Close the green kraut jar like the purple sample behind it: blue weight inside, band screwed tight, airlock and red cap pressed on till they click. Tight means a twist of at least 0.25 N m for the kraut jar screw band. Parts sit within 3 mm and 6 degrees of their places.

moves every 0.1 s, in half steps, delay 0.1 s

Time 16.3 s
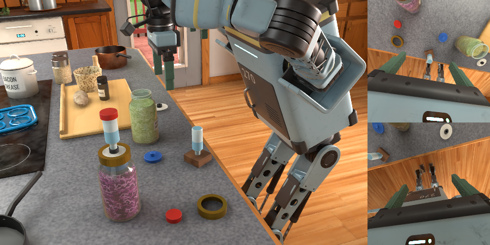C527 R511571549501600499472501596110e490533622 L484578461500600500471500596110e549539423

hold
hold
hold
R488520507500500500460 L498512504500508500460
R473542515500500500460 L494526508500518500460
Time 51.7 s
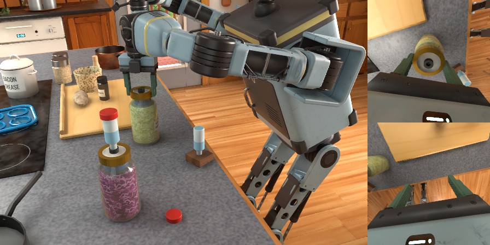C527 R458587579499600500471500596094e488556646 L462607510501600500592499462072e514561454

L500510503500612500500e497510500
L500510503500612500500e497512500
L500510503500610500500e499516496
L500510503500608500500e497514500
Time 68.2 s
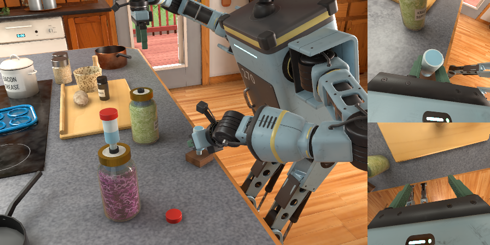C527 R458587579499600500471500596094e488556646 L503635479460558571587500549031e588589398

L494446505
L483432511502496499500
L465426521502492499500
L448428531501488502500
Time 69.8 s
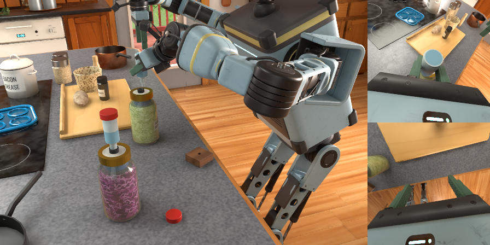C527 R458587579500600500471500596094e488556646 L458585506435557550560499580031e539567417

L481506511500492500500
Le495490507
hold
hold
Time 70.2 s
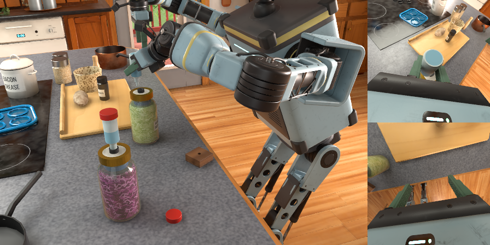C527 R458587579500600500471500596094e488556646 L456586507433557547557499582031e537565419

hold
hold
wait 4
L503502516502500509500
L504504530504500515500
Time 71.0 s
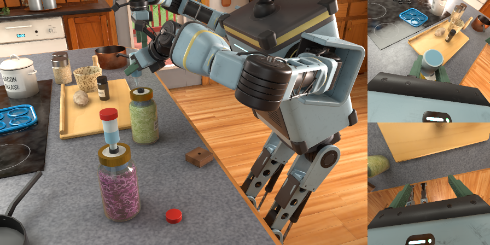C527 R458587579499600500471500596094e488556646 L456586508432555548557500582031e537566419

L505504535506500513500
L503504526505500512500
L503510516
L502514506
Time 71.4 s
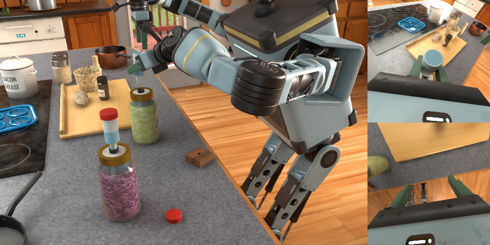C527 R458587579499600500471500596094e488556646 L457588514427548549557503582031e535570420

L501516502
L500518500
L500518500
L499514498
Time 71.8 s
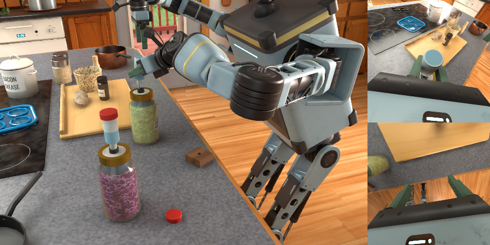C527 R458587579499600500471500596094e488556646 L457590514427548549557503582031e534572420

L499516498
hold
hold
L500506500
L500498500
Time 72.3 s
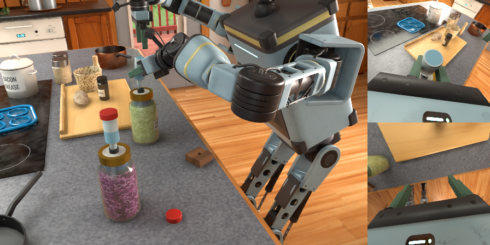C527 R458587579499600500471500596094e488556646 L457590514427547549557503582031e535572420

L500496500497500490500
L499496498494500484500
L499498498490500482500
L499502498492500484500
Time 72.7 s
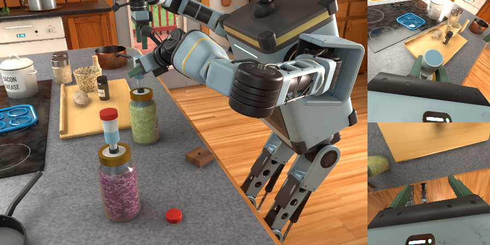C527 R458587579499600500471500596094e488556646 L457590514430553548557501582031e534569421

L500502500497500490500
hold
hold
hold
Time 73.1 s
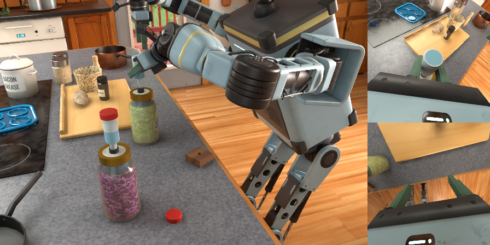C527 R458587579499600500471500596094e488556646 L457590514435560546557499582031e533566423

hold
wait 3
L499506498e501492502
L499514498e502500499
L499516498
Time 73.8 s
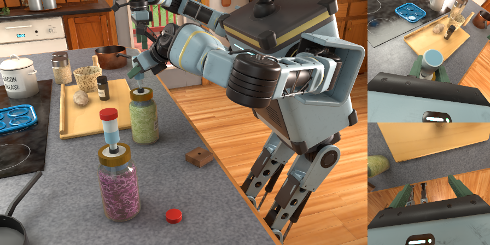C527 R458587579499600500471500596094e488556646 L457591514435560546557499582031e533566423

L500516500
L500518500
L500518500
L502518499
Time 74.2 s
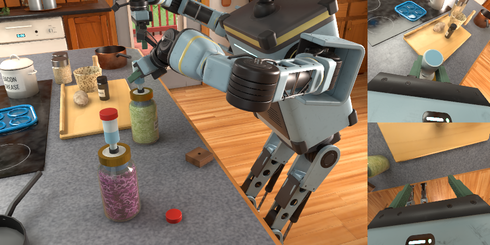C527 R458587579499600500471500596094e488556646 L456595514435560546557499582031e533568422

L500520500499500498500
L500526500
L500528500
hold
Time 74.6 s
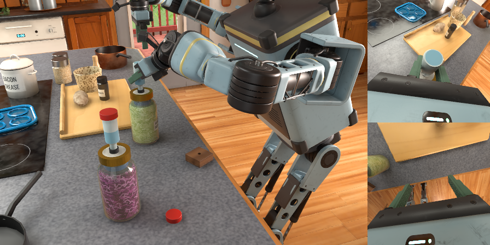C527 R458587579499600500471500596094e488556646 L457595514433558547557500582031e533569422

hold
L497516500498500494533
L500506497
L516498482
L535482463
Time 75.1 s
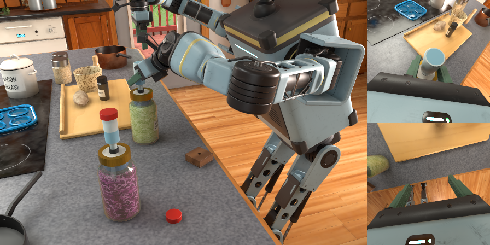C527 R458587579500600500471500596094e488556646 L457596513435560546557500582046e533569422

L550486445500498497500e555490457
L553488432498498494500e565488453
L545494416494496487500e568490456
L535500401491492479500e566494461
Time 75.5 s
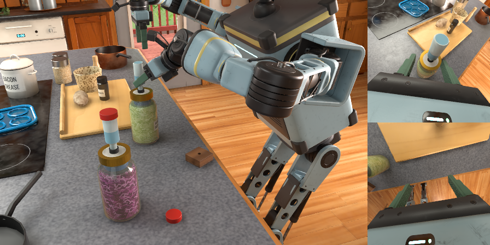C527 R458587579499600500471500596094e488556646 L468593500436563544556499583064e548567411

L526506390487490475500e560492469
L522506388486490470500
L520506387486490470500
L522508386486490470500
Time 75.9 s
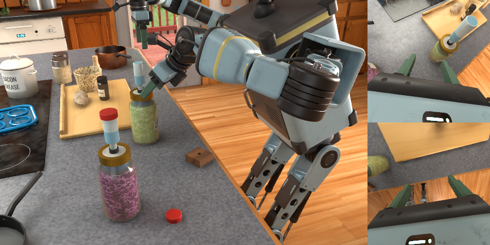C527 R458587579499600500471500596094e488556646 L474594477447578534550496587064e559566405

L522508386486488470500
L520506384484488469500e522492492
L522506386484488469500e516490494
L522508386484488472500e512492495
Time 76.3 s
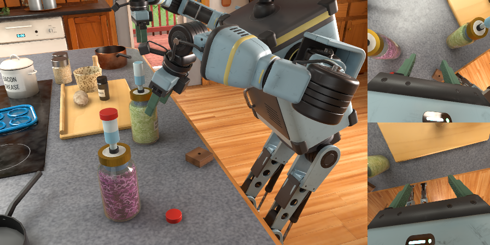C527 R458586579499600500471500596094e488555646 L479595452463590522542495591064e565565404

L523518387484490472500e507498496
L524530391486490470500e502502499
L522556404486490470500e497510497
L519576419487490475500e496516498
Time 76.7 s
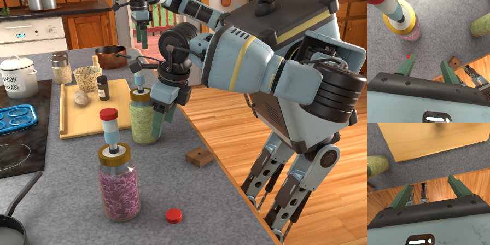C527 R458587579499600500471500596094e488556646 L484600429482598511534496594064e566566403

L515590440488492479500e497524497
L514596452489494483500e497524497
L513594463491494486500
L510580468494494487500
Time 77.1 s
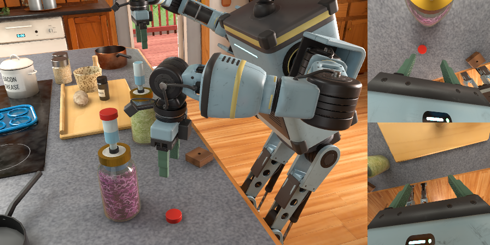C527 R458587579499600500471500596094e488556646 L487617417495600503529498596064e566570402

L506558476495496491500
L504538486496498495500
L503518495
hold
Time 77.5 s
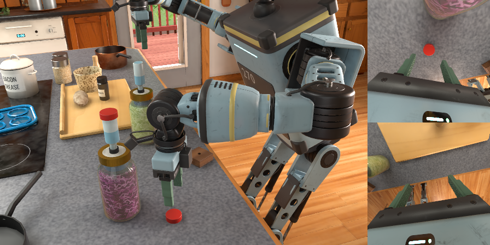C527 R458587579499600500471500596094e488556646 L489631412502600499525500597064e564574402

hold
hold
L497520500
L496544501501500502500
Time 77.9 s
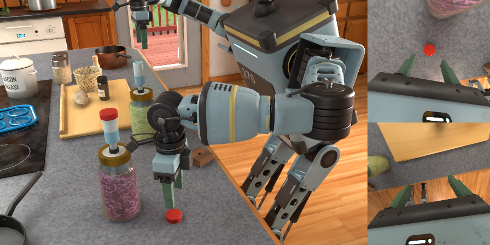C527 R458587579499600500471500596094e488556646 L489632412502600499525500597064e564575402

L497558503
L498558501500500503500
L498552501e497512500
L500540500
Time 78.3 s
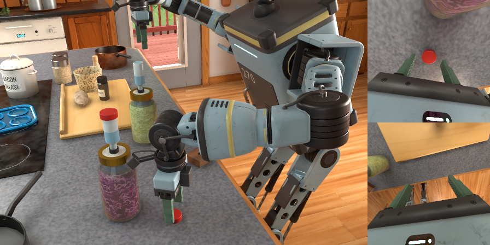C527 R458587579499600500471500596094e488556646 L488645412501600499525500597064e564579402

L500522500
hold
hold
hold
L501500502500500500460
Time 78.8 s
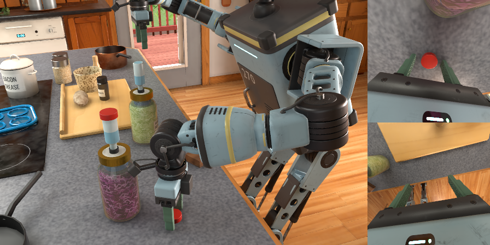C527 R458587579499600500471500596094e488556646 L488648412501600499525500597064e563580402

L500500500500500500460
L500500500500500500460
L500500500500500500460
L500500500500500500490
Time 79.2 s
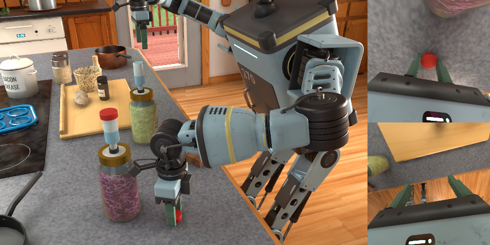C527 R458587579499600500471500596094e488556646 L488648412501600499525500597038e563580402

L500500500500500500490
L500488500500500500490
L498464501
L497436505
L495414512
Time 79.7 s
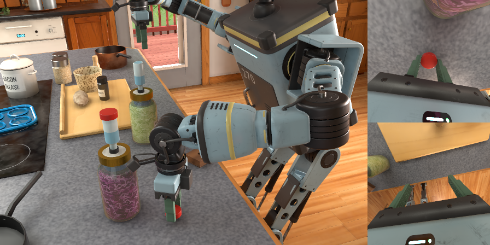C527 R458587579499600500471500596094e488556646 L488640413500600499525500597038e564578402

L494402518e494464505
L494398521e491458508
L493396519e488456510
L493396519502500499500
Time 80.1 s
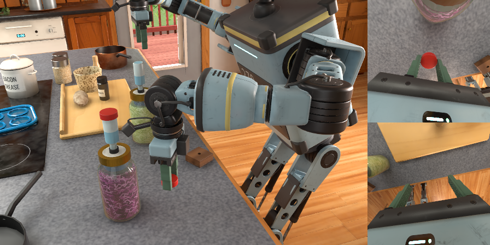C527 R458587579499600500471500596094e488556646 L487621416500600499526501597038e563572403

L493396519
L493398519
L493398519
L491398520e481452524
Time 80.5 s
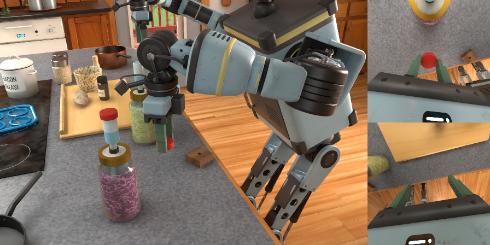C527 R458587579499600500471500596094e488556646 L485598420501600500526500597038e559563406

L491398523e477446529
L491400526e480438535
L486410540e476440540
L480426561
